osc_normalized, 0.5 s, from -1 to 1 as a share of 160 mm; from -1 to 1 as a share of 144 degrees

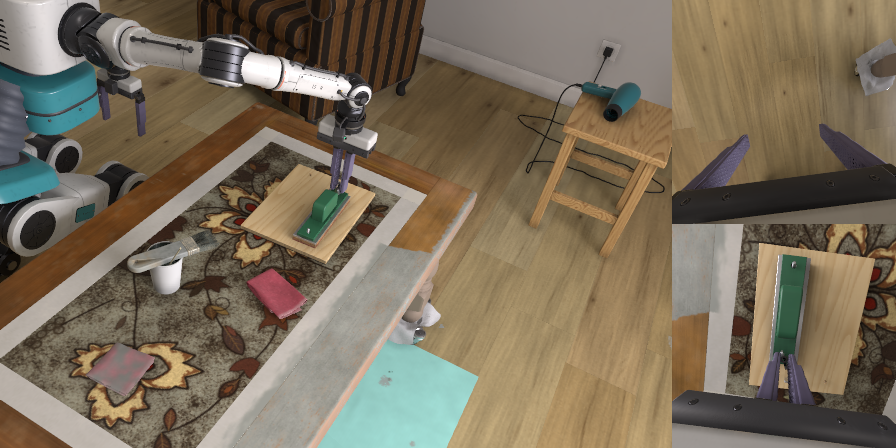R 273 -723 573, 0 0 -100, -4 100 0, 13. L 368 58 374, 0 0 -100, 0 -100 0, 128. Base. Camera -886 -1221 1528, 70 30 -65, 48 -87 12

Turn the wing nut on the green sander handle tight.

[0.005, 0.003, 0.073, 0.001, 0.000, 0.258, 0.81, 0.000, 0.000, 0.000, 0.000, 0.000, 0.000, -1.00, 0.000, 0.000, 0.000]
